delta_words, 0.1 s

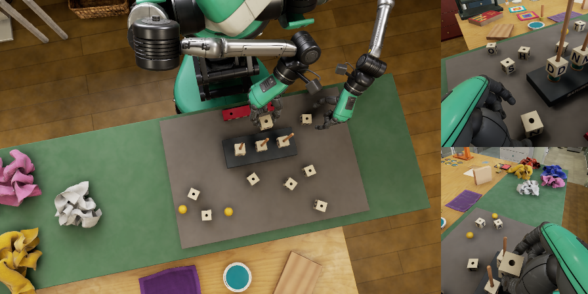R 124 820 185, 14 86 -49, -97 1 -26, 15, tips 15 26 124, 15 67 125, 6 45 63, -10 42 56, -22 42 51. L 325 998 242, -51 86 -3, -3 1 100, 38, tips 15 -10 124, 15 -83 126, 6 -44 74, -10 -41 66, -22 -39 59. Base. Camera 1865, 0 99 14, 100 0 0

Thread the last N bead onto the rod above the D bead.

R right 1 down 1 near 2 close 15t501512497i502488497m500500500r500500500l500500500 L left 2 down 2 near 1 close 5t500495500i500505500m500500500r500500500l500500500 B500500500
